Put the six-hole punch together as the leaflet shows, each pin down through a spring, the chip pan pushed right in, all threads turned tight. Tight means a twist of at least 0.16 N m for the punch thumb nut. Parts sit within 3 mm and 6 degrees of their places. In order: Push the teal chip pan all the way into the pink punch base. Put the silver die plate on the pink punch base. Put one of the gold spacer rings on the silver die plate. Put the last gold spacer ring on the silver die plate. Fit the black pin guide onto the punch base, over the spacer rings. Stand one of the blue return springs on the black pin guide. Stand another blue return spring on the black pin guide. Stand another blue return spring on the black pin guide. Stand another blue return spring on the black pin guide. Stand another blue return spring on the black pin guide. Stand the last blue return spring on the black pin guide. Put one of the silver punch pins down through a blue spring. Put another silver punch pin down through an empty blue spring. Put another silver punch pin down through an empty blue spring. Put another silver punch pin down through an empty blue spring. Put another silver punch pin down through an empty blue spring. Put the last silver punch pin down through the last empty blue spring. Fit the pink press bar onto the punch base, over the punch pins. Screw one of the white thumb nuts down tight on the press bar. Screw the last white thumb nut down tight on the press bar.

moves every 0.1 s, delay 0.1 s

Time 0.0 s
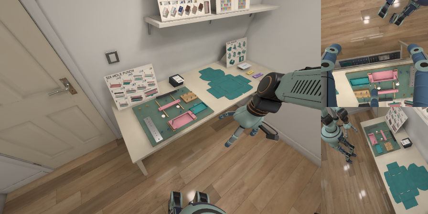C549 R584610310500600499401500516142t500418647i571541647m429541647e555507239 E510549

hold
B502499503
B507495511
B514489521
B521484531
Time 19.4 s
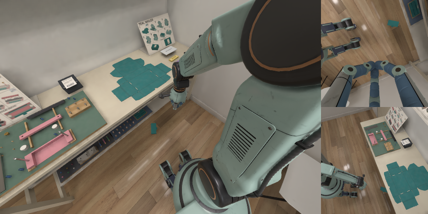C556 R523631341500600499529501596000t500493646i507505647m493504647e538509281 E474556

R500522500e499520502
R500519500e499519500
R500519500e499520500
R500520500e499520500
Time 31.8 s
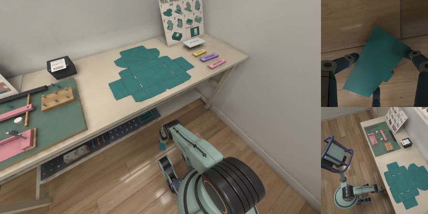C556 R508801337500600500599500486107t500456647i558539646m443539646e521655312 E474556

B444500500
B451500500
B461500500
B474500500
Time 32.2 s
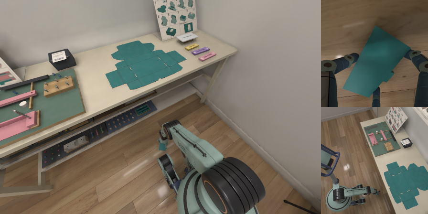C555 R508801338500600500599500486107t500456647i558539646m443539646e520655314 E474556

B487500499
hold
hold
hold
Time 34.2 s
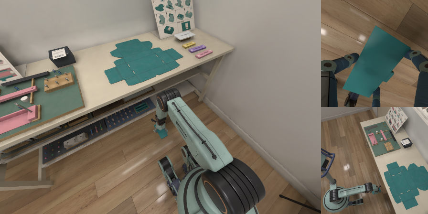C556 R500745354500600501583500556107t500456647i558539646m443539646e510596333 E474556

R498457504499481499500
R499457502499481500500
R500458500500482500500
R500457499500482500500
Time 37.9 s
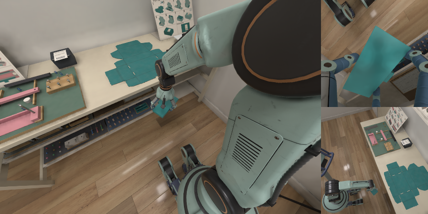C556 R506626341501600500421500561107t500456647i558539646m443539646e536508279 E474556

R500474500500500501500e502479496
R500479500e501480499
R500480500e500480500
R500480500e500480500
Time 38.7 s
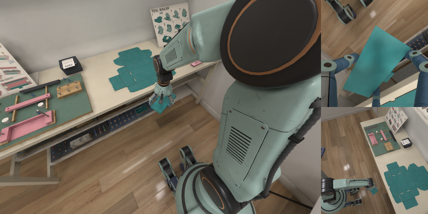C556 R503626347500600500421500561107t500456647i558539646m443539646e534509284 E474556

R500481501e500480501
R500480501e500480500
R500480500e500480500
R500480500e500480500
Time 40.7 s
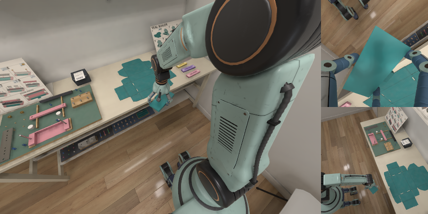C556 R501628351500600500421500561107t500456647i558539646m443539646e531512290 E474556

B502504500
B503506501
B504508501
B504510501
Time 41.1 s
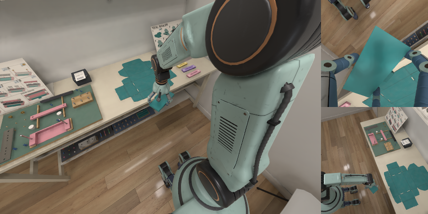C556 R501628351500600500421500561107t500456647i558539646m443539646e531512290 E474556

B505512501
B506514501
B508517502
B508519502
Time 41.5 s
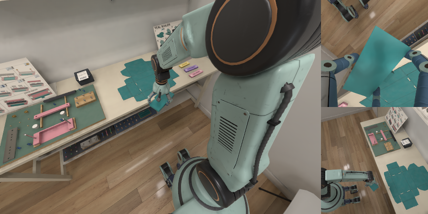C556 R501628351500600500421500561107t500456647i558539646m443539646e530512290 E474556

B509521502
B510522502
B511523502
B512525503
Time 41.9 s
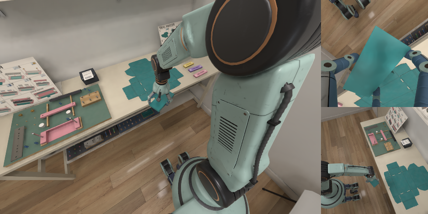C556 R501628351500600500421500561107t500456647i558539646m443539646e530512290 E474556

B512527503
B513529503
B513531503
B514532503
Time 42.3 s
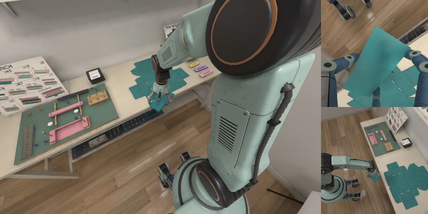C556 R501628351500600500421500561107t500456647i558539646m443539646e529512289 E474556

B515533503
B515534503
B516536504
B516536504
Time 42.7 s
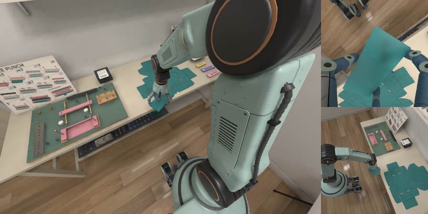C556 R501628351500600500421500561107t500456647i558539646m443539646e529512289 E474556

B516537504
B517538503
B517538503
B518539504
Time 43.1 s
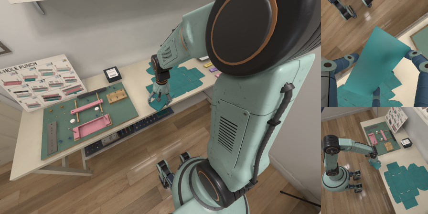C556 R501628351500600500421500561107t500456647i558539646m443539646e529512290 E474556

B518540504
B518540504
B517540504
B517539504
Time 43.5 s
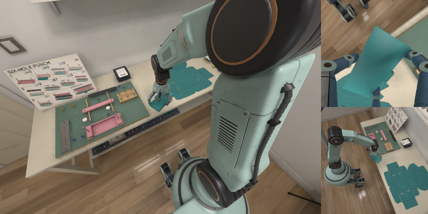C556 R501628351500600500421500561107t500456647i558539646m443539646e529512289 E474556

B518540504
B518540504
B517539504
B517539504
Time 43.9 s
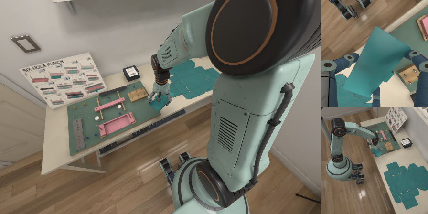C556 R501628351500600500421500561107t500456647i558539646m443539646e529512289 E474556

B517538504
B517538504
B516536504
B516536503
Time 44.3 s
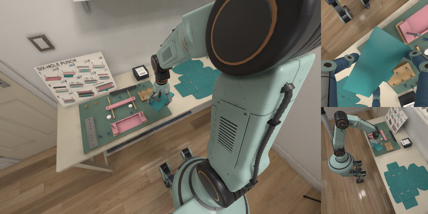C556 R501628351500600500421500561107t500456647i558539646m443539646e529512289 E474556

B516535503
B515534503
B514532503
B514531503
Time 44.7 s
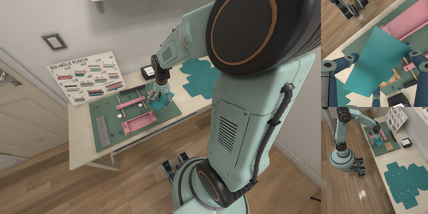C556 R501628351500600500421500561107t500456647i558539646m443539646e530512289 E474556

B513530503
B513528503
B512526503
B511525503
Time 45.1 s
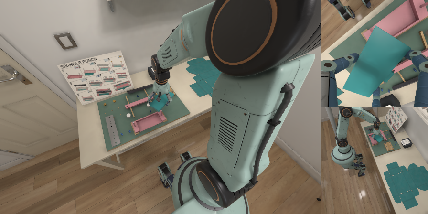C556 R501628351500600500421500561107t500456647i558539646m443539646e530512290 E474556

B510524502
B510522502
B509519502
B508517502
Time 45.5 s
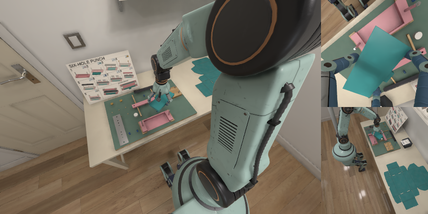C556 R501628351500600500421500561107t500456647i558539646m443539646e531512290 E474556

B507515502
B506513501
B505511501
B504509501
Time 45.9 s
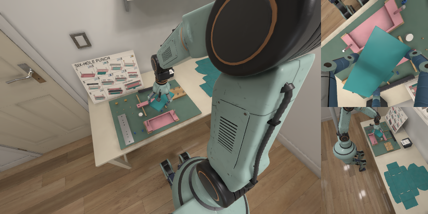C556 R501628351500600500421500561107t500456647i558539646m443539646e531512290 E474556

B503507501
B502505500
hold
hold
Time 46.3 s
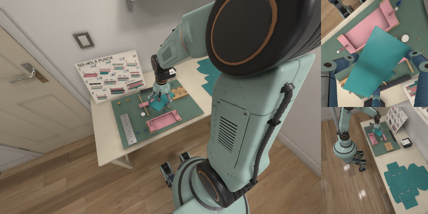C556 R501628351500600500421500561107t500456647i558539646m443539646e531512290 E474556

hold
R501500500499499499500
R502501499499497498500
R505502499498494497500
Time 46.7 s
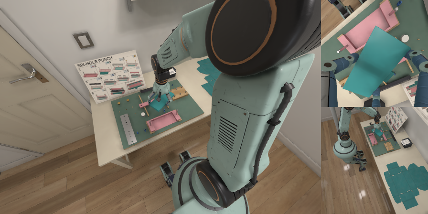C556 R501628351501600499420501560107t500456647i558539646m443539646e531512290 E474556

R509502498496491495500
R512502499495488493500
R514502498494486492500
R516501498493485491500
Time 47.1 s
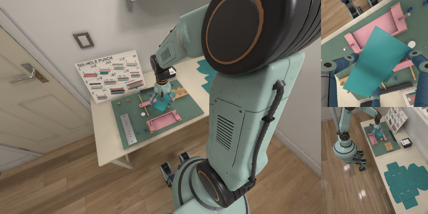C556 R506629350509599494413511547107t500456647i558539646m443539646e530513293 E474556

R516499498492485491500
R516498499492486491500
R517498500492486491500
R517498499491485491500
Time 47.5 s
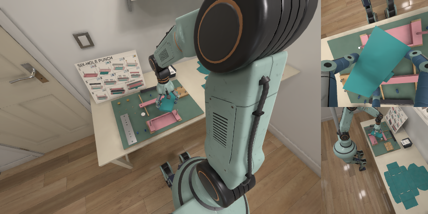C556 R514628350525596486407527524107t500456647i558539646m443539646e528516297 E474556

R516497500491485491500
R516497500491486492500
R517497501490486492500
R518496502490486491500
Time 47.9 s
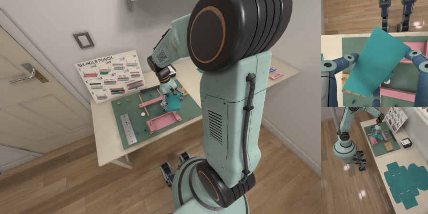C556 R522627349540590480409540498107t500456647i558539646m443539646e526518300 E474556

R517497502490487491500
R516497502490487492500
R517497503489486491500
R517498503489487491500
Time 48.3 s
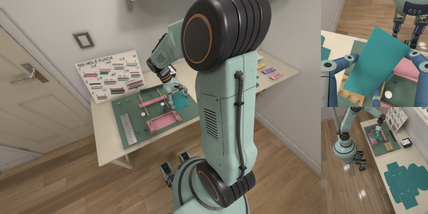C556 R530625350555580477417549473107t500456647i558539646m443539646e524521304 E474556

R516499504488487491500
R515499505488488492500
R515500505488488492500
R515502505488488491500
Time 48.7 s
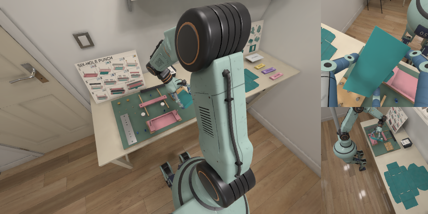C556 R537624352569568475431551449107t500456647i558539646m443539646e522525309 E474556

R515503506488488491500
R514504507488489491500
R513505507487489491500
R512507507487489491500
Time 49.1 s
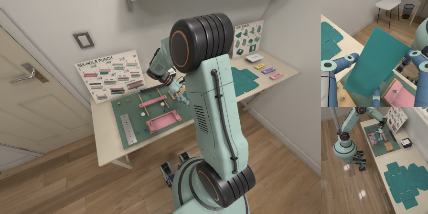C556 R544625355581553476448548429107t500456647i558539646m443539646e519531315 E474556

R512508508487490491500
R511509508487490491500
R510511508486490490500
R509512509486491490500
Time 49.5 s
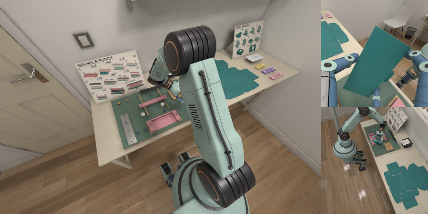C556 R549628359591537481466537413107t500456647i558539646m443539646e516540322 E474556

R508514510486491490500
R507516510487492490500
R506516509487492490500
R506517510486492490500
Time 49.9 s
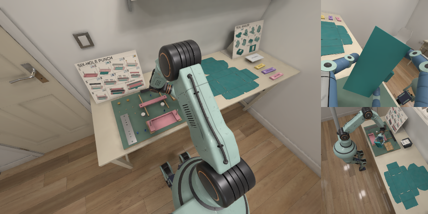C556 R553634363597519486482521404107t500456647i558539646m443539646e513552329 E474556

R505518509487493490500
R503515508490495492500
R501512506492496493500
R501507504495497495500
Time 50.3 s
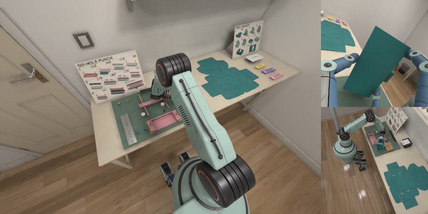C556 R555641367600503493493505400107t500456647i558539646m443539646e510564334 E474556

R501505502497498498500
R500502500498499499500
hold
R500500500
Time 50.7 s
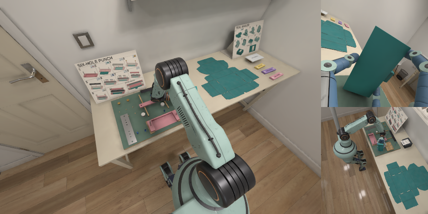C556 R555642368600499496496500400107t500456647i558539646m443539646e510566334 E474556

hold
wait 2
R500502500
R499505500
R499506500
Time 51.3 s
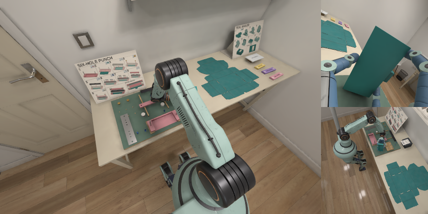C556 R555643368600499496496501400107t500456647i558539646m443539646e510567335 E474556

R499505500
R500504500500500499500
R500504500
hold
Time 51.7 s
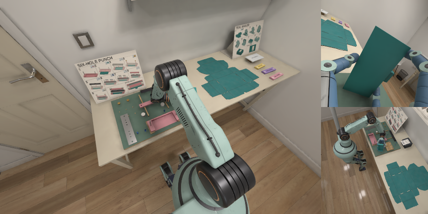C556 R555645368600498495496501400107t500456647i558539646m443540646e509569335 E474556

hold
hold
Rt500483499i504502500m496502500
Rt500480499
R500501500t500480498
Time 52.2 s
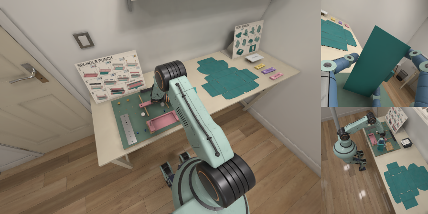C556 R554646368600498496496501400114t500449646i561539646m442540646e509569335 E474556

Rt500487499i502500501m496500501
Rt500495501i502498501m496498501
Rt500497502m497497501
Rt500499501i501498500m499497500
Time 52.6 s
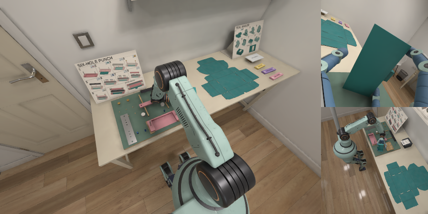C556 R554646368600498496496501400130t500432646i564539647m436540646e509569335 E474556

Rm500497500
Rm500497500
Rm500499500
hold
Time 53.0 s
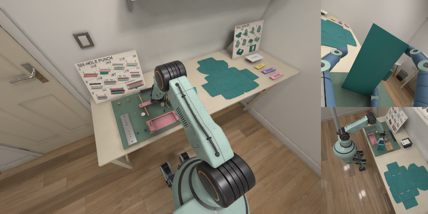C556 R554646368600498496496501400130t500431647i564538646m436537647e509569335 E474556

hold
R499500496
R498500494
R494500495
R489499498
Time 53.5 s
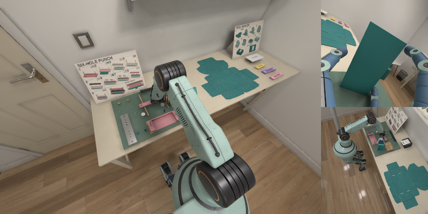C556 R554646367600498496496501400130t500431647i564538646m436537647e508569335 E474556

R487498500
R488497501
R488496500i500499500
R489496500
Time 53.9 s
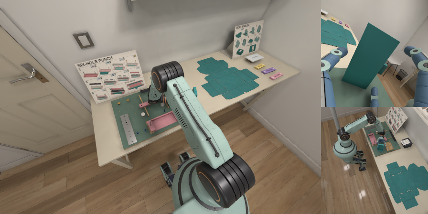C556 R548645366600498496496501400130t500431647i564538646m436537647e506569333 E474556

R493498500
hold
hold
hold
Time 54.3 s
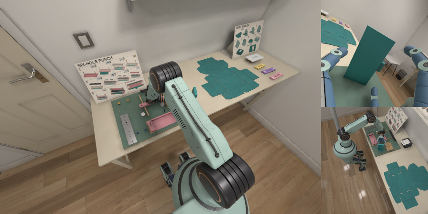C556 R546644366600498496496501400129t500431647i564537646m436537647e505569333 E474556

R488490504501499507500t500509500i489494500m510494500
R476479508501499515500
R472469508503501522500t500508500i490494500m510494500
R473463508504505527500t500504500i490494500m510494500
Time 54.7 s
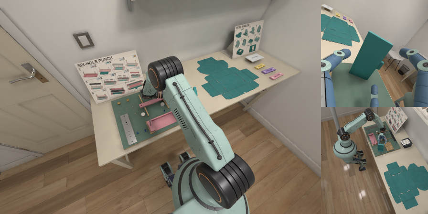C556 R538636369598518496495502400108t500440647i554531647m446532647e505556327 E474556

R480463507506510528500t500503500i489494500m510494500
R488465506507514526500t500504500i489494500m510494500
R496469503508518523500t500506500i490494500m510494500
R502474501509521520500t500508500i490494500m510494500
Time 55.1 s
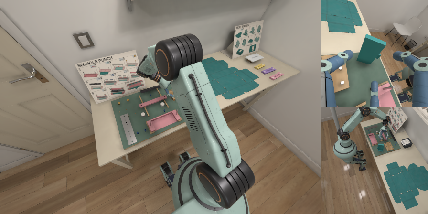C556 R531622371581556482474507404085t500445647i541524647m458524647e514538319 E474556

R508477500510523518500t500508500i490494500m510494500
R513479498510525515500t500509500i490494500m510494500
R517482497510527513500t500512500i489494500m511494500
R520485496509528511500t500512500i490494500m511494500
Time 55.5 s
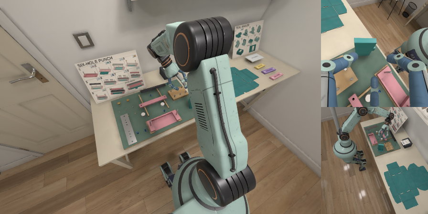C556 R535614370555576467438510422058t500457647i529517647m470517647e526529316 E474556

R522488495508528508500t500512500i495498500m505497500
R524490494507529507500t500512500i497498500m504498500
R526492493507529506500t500504499i494496498m506496498
R528494493506530504500t500512495i482489492m518489492
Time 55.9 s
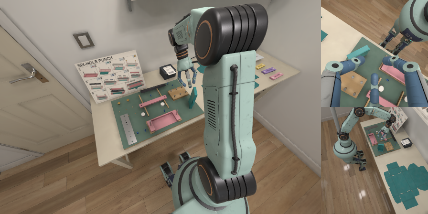C556 R545610367529586458410509457038t500471647i522513646m478513646e537524312 E474556

R528496493504530503500t500504499i496498499m504498499
R528497493503530503500t500510497i491495496m509495496
R529499492502531503500t500497503i510506504m491506504
R529501492500531503500
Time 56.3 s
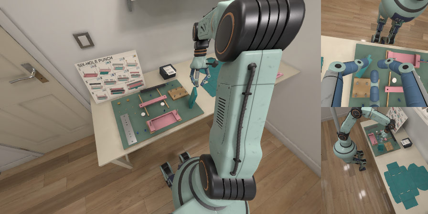C556 R557608363504589455400506504019t500479644i514508643m486508643e546522310 E474556

R528504493499530504500
R528506492498530504500m496502501
R528507492497530504500
R527508493496530505500
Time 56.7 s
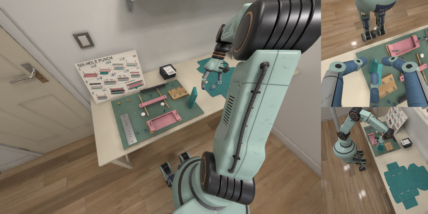C556 R568611360477587457412501548036t500474647i522513646m478513646e556522311 E474556

R524510493495528507500
R523513493494528508500
R521515494493528510500
R519517494493528512500
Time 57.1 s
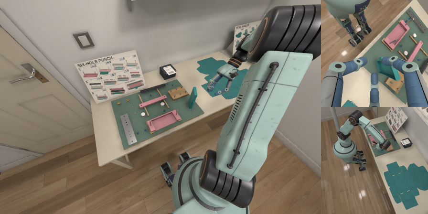C556 R577616357450579465441498581036t500474647i523513646m478513646e568526313 E474556

R516520495494526514500
R512522496494525516500
R507524497494523519500
R503527498495521521500
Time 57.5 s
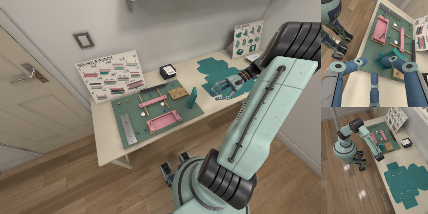C556 R582625356422560483477497597036t500474647i523513646m478513646e583535316 E474556

R497531500496519524500
R490534503497516526500
R481537505498513528500
R474538507499509528500
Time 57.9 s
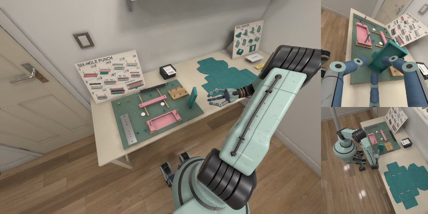C556 R577638358403525502502499600036t500474647i523513646m478513646e596554323 E474556

R473531508500504522500
R476522507501501515500
R486511503501500508500
R495504501
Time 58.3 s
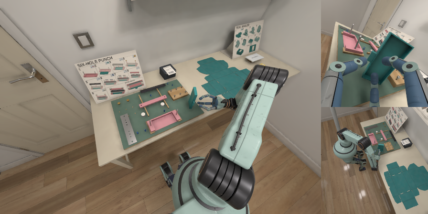C556 R567648360400500505505500600036t500474647i523513646m478513646e598571330 E474556

hold
hold
R495500499
R491500499500499500500
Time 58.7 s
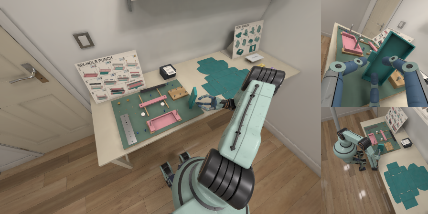C556 R566648360400500506506500600036t500474647i523513646m478513646e597571330 E474556

R489499500
R489499500
R490500500
R490500500
